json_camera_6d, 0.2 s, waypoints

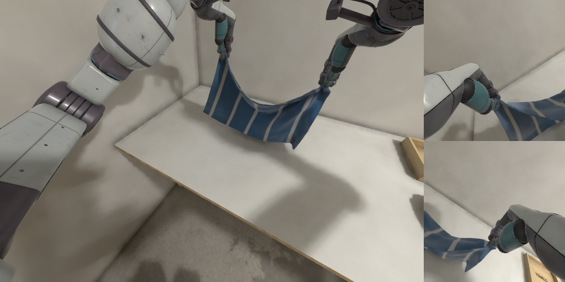R 345 -180 435, 7 59 80, 44 -74 51, 0, tips 19 56 151, 31 64 155, 6 62 151. L 48 -332 549, 11 57 81, -52 73 -44, 0, tips 20 -46 153, 31 -62 155, 8 -61 154. Base. Head 10 45. Camera 506, 0 -71 -71
{"right": {"position": [0.345, -0.180, 0.435], "rotation": [-0.894, -0.317, 0.316, 0.441, -0.740, 0.507], "gripper": 0.000, "thumb": [0.019, 0.056, 0.151], "index": [0.031, 0.064, 0.155], "middle": [0.006, 0.062, 0.151]}, "left": {"position": [0.048, -0.332, 0.549], "rotation": [0.847, 0.374, -0.379, -0.520, 0.731, -0.442], "gripper": 0.000, "thumb": [0.020, -0.046, 0.153], "index": [0.031, -0.062, 0.155], "middle": [0.008, -0.061, 0.154]}, "base": [0.000, 0.000, 0.000], "head": [0.173, 0.787]}

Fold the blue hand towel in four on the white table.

{"right": {"position": [0.371, -0.177, 0.415], "rotation": [-0.882, -0.333, 0.333, 0.464, -0.732, 0.499], "gripper": 0.000, "thumb": [0.025, 0.085, 0.137], "index": [0.028, 0.040, 0.143], "middle": [0.006, 0.056, 0.148]}, "left": {"position": [0.058, -0.325, 0.539], "rotation": [0.851, 0.370, -0.372, -0.515, 0.727, -0.455], "gripper": 0.000, "thumb": [0.026, -0.083, 0.137], "index": [0.028, -0.038, 0.143], "middle": [0.007, -0.051, 0.149]}, "base": [0.000, 0.000, 0.000], "head": [0.173, 0.787]}
